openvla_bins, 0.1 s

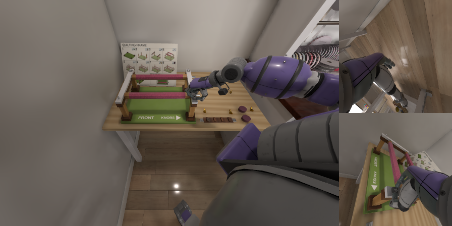R 125 -74 575, 0 55 83, -87 -42 27, 9, tips 18 30 107, 18 63 108, 6 45 64, -10 43 57. L -10 885 353, 92 31 25, 33 -94 -4, 96, tips 15 12 123, 21 -106 124, 4 -106 125, -13 -107 122. Base. Head -40 50. Camera 1324, 0 -65 -76

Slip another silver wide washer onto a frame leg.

128 127 127 128 128 128 27 128 127 128 128 129 128 128 128 128 128 128 128 128 128 128 128 128 128 255 128 128 128 128 128 128 128 128 128 128 128 128 128 128 128 128 128
